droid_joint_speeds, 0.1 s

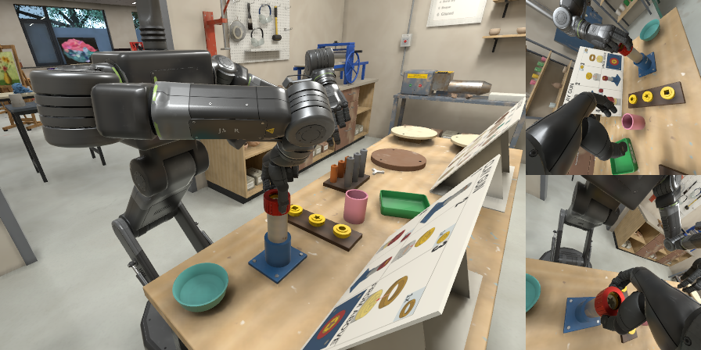R joints 94 23 -97 69 131 -90 -99, 466 -81 968, 0 1 -100, -79 61 1, 48, tips 14 15 124, 24 78 125, 6 78 125, -10 42 56, -22 42 51. L joints 49 47 -27 119 69 -87 -19, 457 209 1023, 26 14 -95, -47 88 0, 58, tips 15 -10 124, 24 -83 125, 6 -83 125, -10 -40 66, -21 -39 60. Torso joints 302. Base. Camera 740 -473 1247, -56 71 -42, 80 60 -4

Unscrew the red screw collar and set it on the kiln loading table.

[0.02, -0.50, -0.04, -0.44, -0.36, -0.88, -1.40, 0.66, 0.000, 0.000, 0.000, 0.000, 0.000, 0.000, 0.000, 0.000, 0.000, 0.000, 0.000, 0.000, 0.000, 0.000, 0.000, 0.01, 0.00, 0.00, 0.01, 0.01, -0.01, 0.01, 0.39, 0.000, 0.000, 0.000, 0.000, 0.000, 0.000, 0.000, 0.000, 0.000, 0.000, 0.000, 0.000, 0.000, 0.000, 0.000, -0.004, 0.000, 0.000, 0.00]
